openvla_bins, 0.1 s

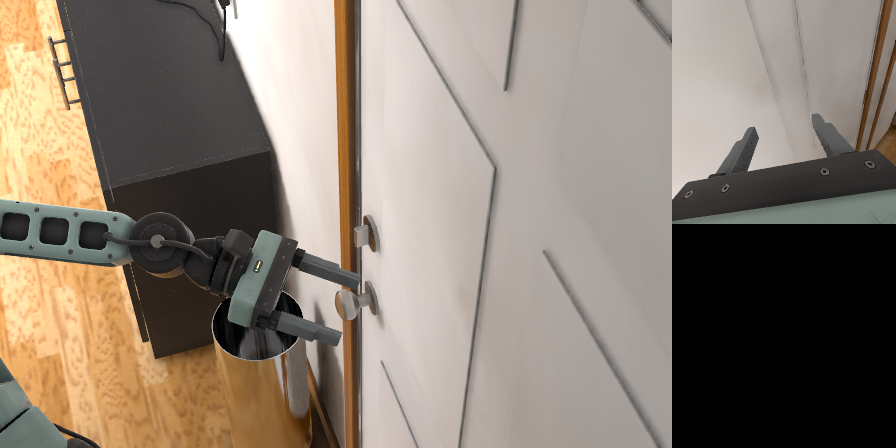R 5 99 1284, 94 33 -3, -27 73 -62, 75. Camera 2373, -2 -66 -75

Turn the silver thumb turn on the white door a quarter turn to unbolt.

126 125 147 127 126 122 160
